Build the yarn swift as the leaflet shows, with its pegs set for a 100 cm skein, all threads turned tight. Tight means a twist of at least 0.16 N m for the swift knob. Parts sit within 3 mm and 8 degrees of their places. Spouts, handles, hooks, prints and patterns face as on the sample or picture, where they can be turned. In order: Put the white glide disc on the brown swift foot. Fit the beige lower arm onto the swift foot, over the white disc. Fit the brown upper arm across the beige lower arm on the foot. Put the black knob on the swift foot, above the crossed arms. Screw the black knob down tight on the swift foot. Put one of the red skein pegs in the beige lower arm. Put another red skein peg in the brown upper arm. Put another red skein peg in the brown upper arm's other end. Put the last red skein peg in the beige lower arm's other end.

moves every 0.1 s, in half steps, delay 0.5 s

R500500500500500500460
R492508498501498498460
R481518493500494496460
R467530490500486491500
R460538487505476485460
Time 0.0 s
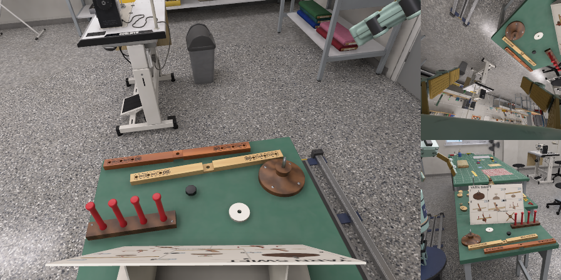C543 R576549376458572555424506435176e663400271

R458538486510470480460
R461532485512470481460
R466526487513470482460
R468526488513468482461
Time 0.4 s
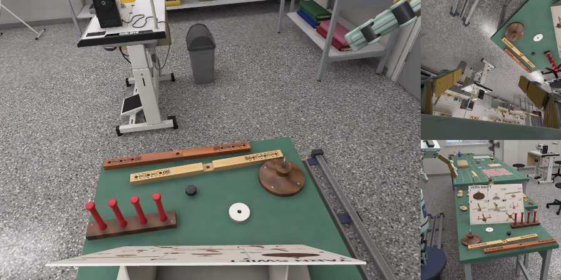C543 R574551376458572555425508434166e661400273

R470528489513468482500
R471528487513468482500
R471528486513468482500
R471528487514470480500
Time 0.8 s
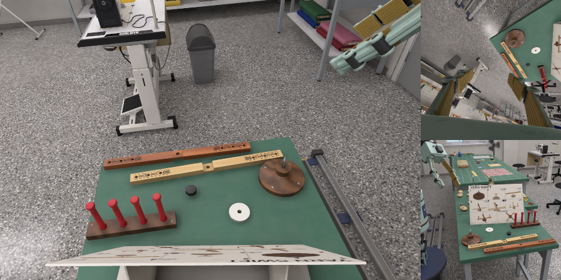C543 R565560373458575552444523421101e652402280

R472530488514470480500
R472532488513468482500
R474530489513468482500
R475530487513468482500
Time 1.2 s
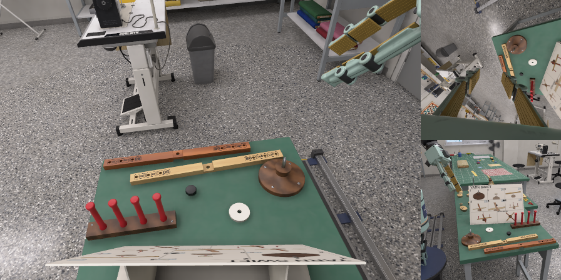C543 R560565371457575550465537414070e645403285

R473530487513470482500
R475532487515470483500
R473532487515468483500
R476532486513468482500
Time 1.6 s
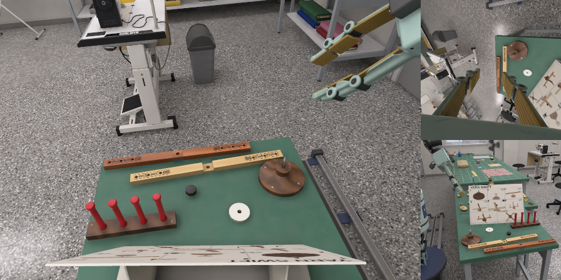C543 R554572368457576549491550414070e637406290

R477532488513468482500
R477534488514468485500
R475534487514468485500
R477532484515470483500
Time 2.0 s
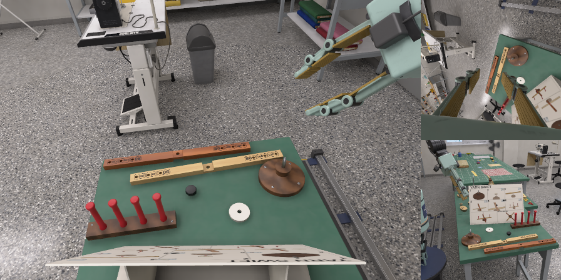C543 R547580365456577547522560423070e628409294

R476532486515470483500
R478534487515468483500
R479534487515468483500
R479534485514468485500
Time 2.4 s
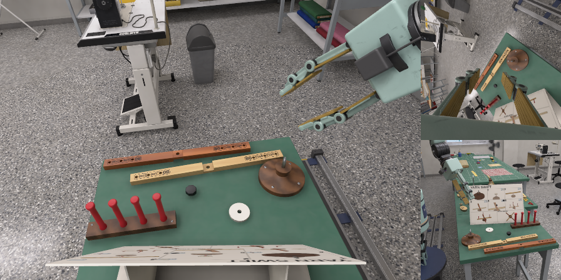C543 R542587363456577545546563438070e619412298

R478536487514468485500
R479536487515468483500
R478534487515468483500
R480534486514468485500
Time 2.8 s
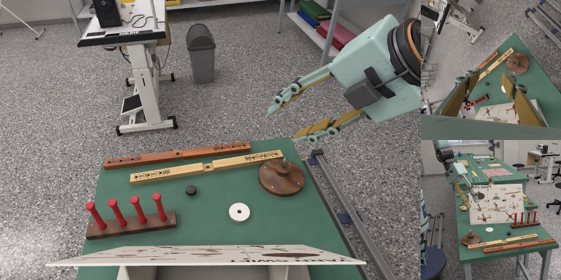C543 R537594360455578544567562459070e610417301

R479536487514470485500
R480536486516468486500
R479536485516468486500
R480536486516468486500
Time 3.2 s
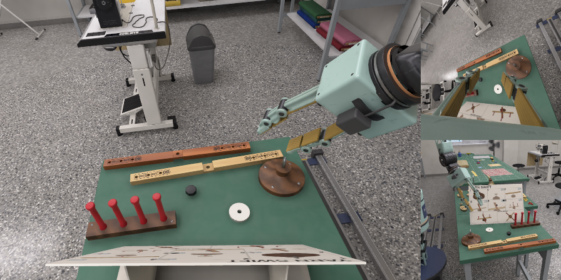C543 R533602357455578543581556484070e601422303

R480536486514468485500
R482536487514468485500
R480536486516468486500
R479538485516468486500
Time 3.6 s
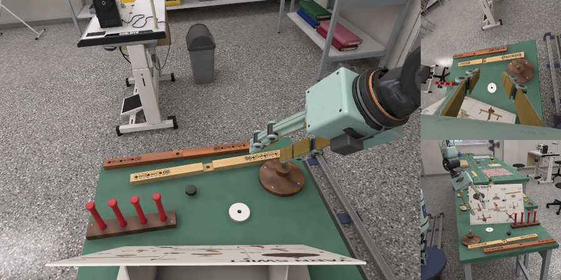C543 R528609354454579541588546510070e592427306

R481536484516468486500
R485536486516468486500
R483538485516468486500
R482540487518468487500
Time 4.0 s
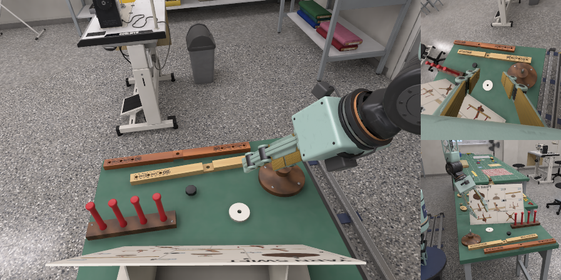C543 R524617351454579540587533536070e583433307

R479546483516468486500
R476554481513470487500
R478550482510478489500
R483542485505486494500
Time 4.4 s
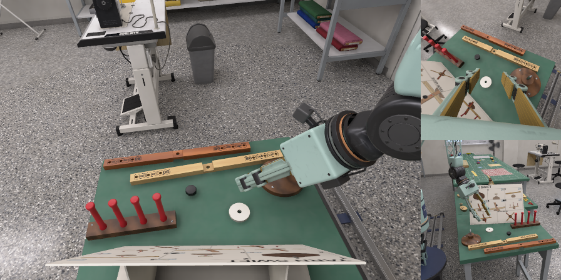C543 R520625348453579539579517559070e575440308

R491524491
R496510498
hold
hold
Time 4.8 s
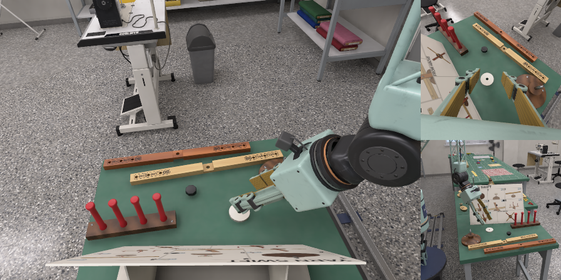C543 R515635344453580537564502577070e565449309

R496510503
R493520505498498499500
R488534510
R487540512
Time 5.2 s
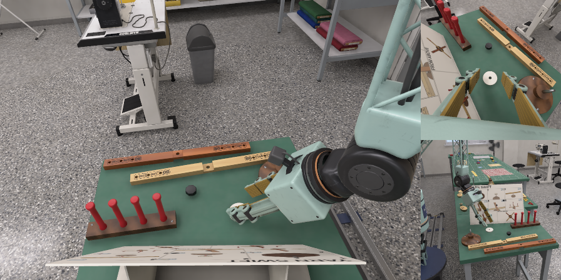C543 R514640342453580537561500579070e559455309

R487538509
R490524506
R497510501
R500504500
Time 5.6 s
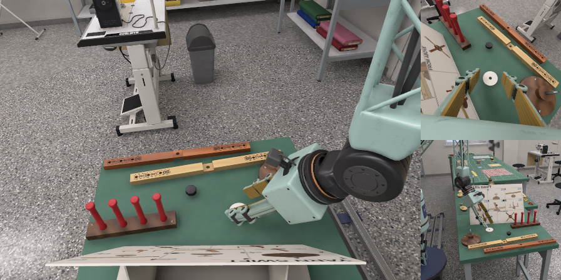C543 R513643343453581536560500580070e558456310

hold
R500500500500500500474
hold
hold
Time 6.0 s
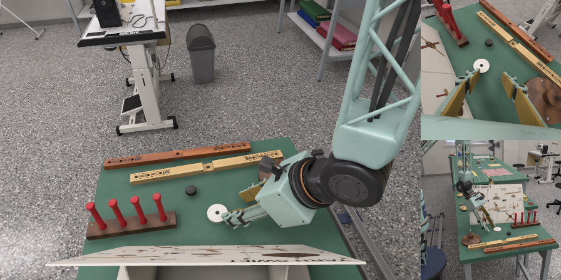C543 R510650345453581536560500580070e553463314

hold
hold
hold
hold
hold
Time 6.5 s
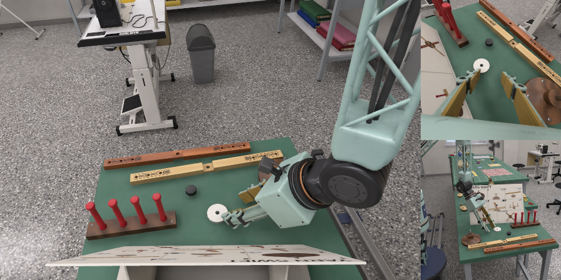C543 R510650345453581536560500580067e553464314

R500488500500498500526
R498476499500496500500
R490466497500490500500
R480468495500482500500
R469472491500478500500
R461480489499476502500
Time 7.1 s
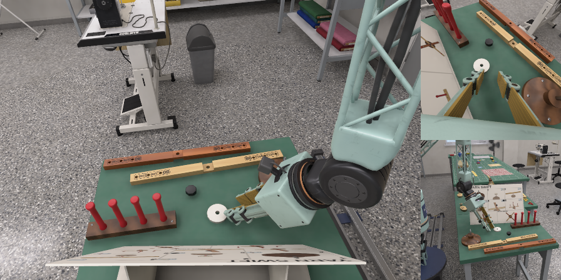C543 R510650345453581536560500580044e553464314

R462490490499482502500
R475496496499490502500
R487498498
R496500500
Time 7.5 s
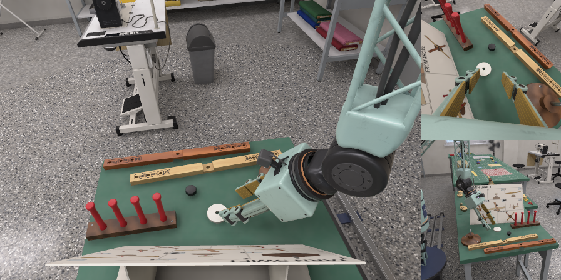C543 R508644344450580532554500584070e558458314

hold
hold
R496508503
R490518506
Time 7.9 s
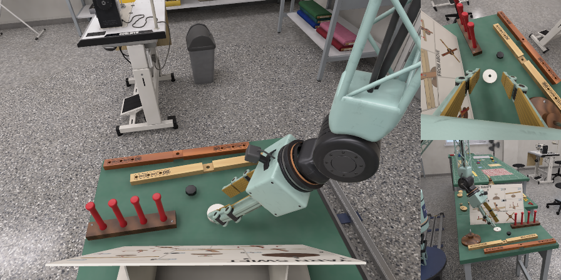C543 R501641342447580526543500590070e560456314

R482532509500498500500
R479538510
R483534507
R488524505
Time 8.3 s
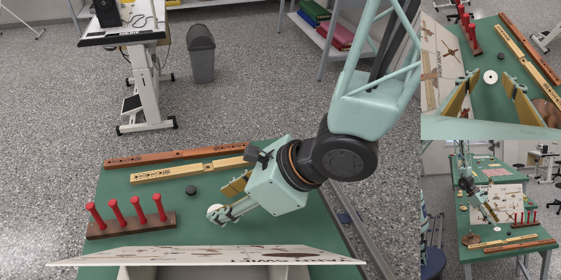C543 R501641342446580526543500590070e560456314

R496510503
hold
hold
R500500500502500501474
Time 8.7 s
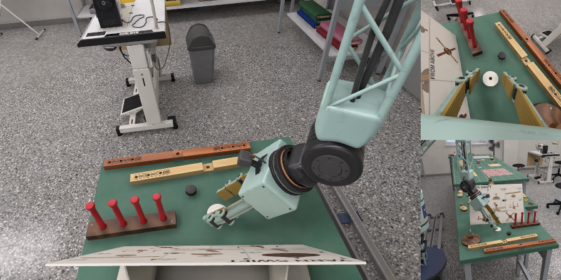C543 R498646344446580525542500591070e556462317

hold
hold
hold
hold
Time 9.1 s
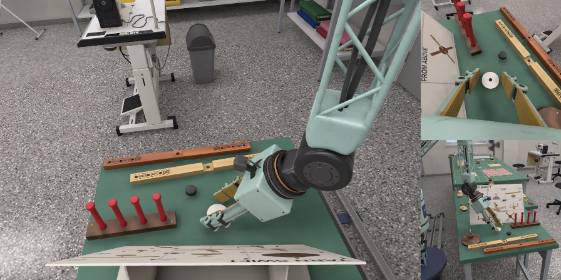C543 R496650345446580525542500591070e554465318

hold
hold
R500500500500500500490
hold
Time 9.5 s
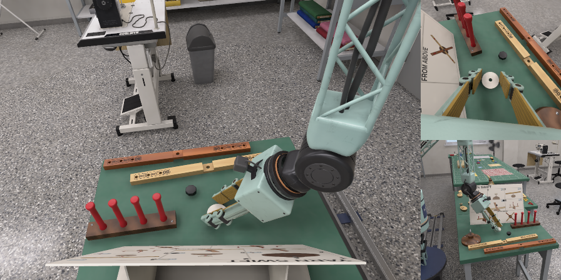C543 R496650345445580526542500591052e553465318

hold
hold
hold
R504486502
R512470508
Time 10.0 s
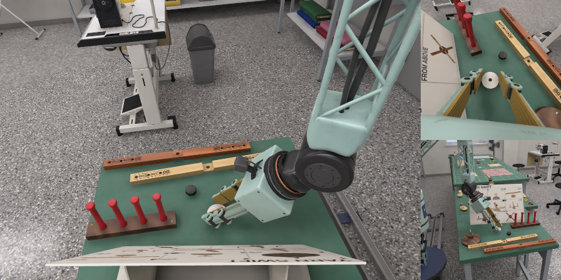C543 R496650345445580526542500591051e553465318

R534452522
R555444537498500499500
R572442547498506499500
R580446551498512499500
R582452550500518500500
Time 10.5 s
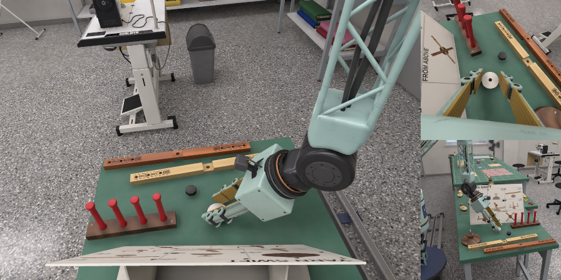C543 R496648345445580526542499591051e554464317

R584454551501520498500
R586460552501522498500
R588464551502522496500
R587472550501520498500
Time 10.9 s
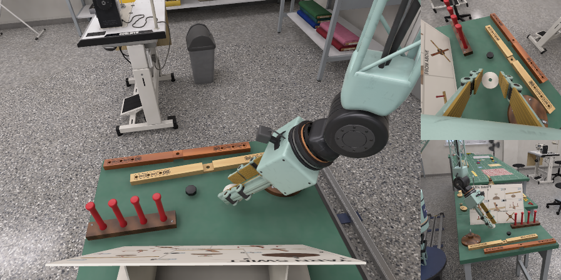C543 R509636353446580527545500590051e566454322

R580482545501518498500
R557498533501514498500
R533512519
R512514508
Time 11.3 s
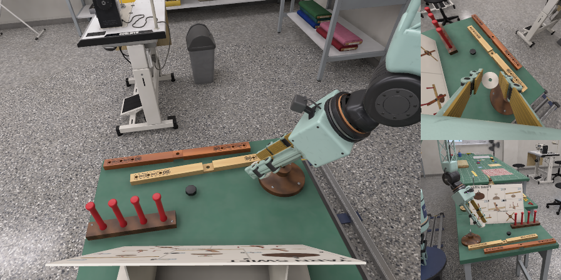C543 R527627364450580533556501583051e581444326

R504506502
hold
hold
R499508502503500499500
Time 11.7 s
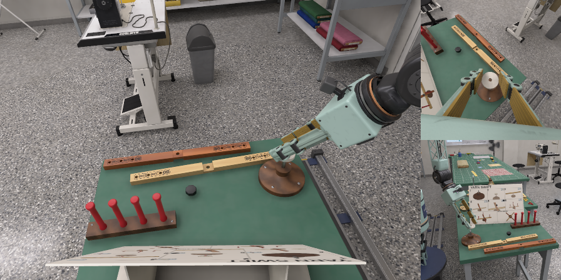C543 R542624372453580538564502577051e591439331

R499518502
R499528502
R500532500
R500534500
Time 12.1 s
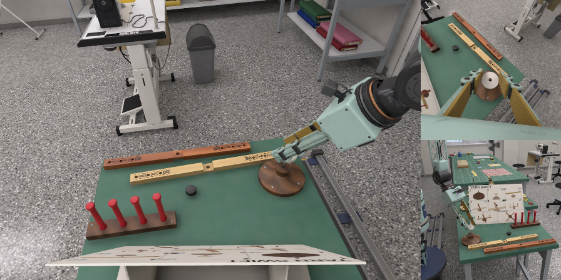C543 R543625372454580539565500576051e590440332

R500534500
R501530498
R500524500
R500512500
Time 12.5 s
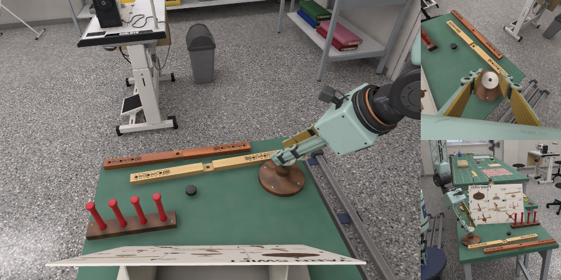C543 R543630373455580540565499576051e587444334

R500504500
hold
hold
R500500500500500500519
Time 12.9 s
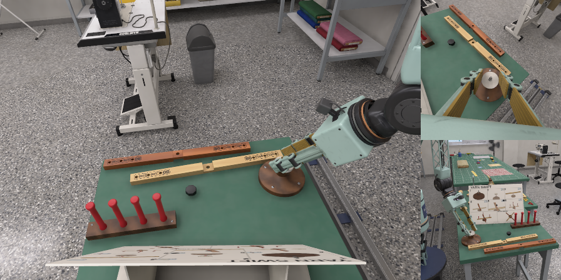C543 R542636373454580540565499576051e581451339

hold
hold
hold
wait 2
R500498500
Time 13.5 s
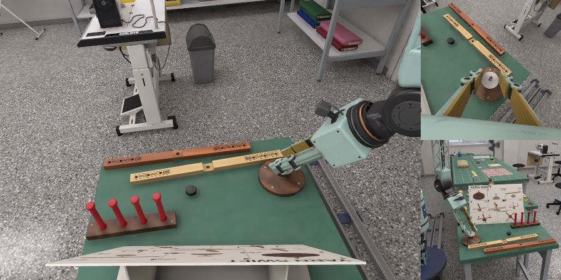C543 R542637373455580540565499576051e580452339

R497486501
R493472501500498500477
R474464507500490500500
R451466513500480500500
R433474518500472500500
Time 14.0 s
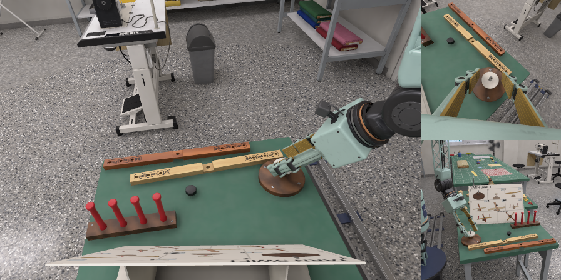C543 R542637373455580540565499576070e580452340

R427484517499466502500
R422494517499464502500
R422500517499462502500
R420506516499462502500
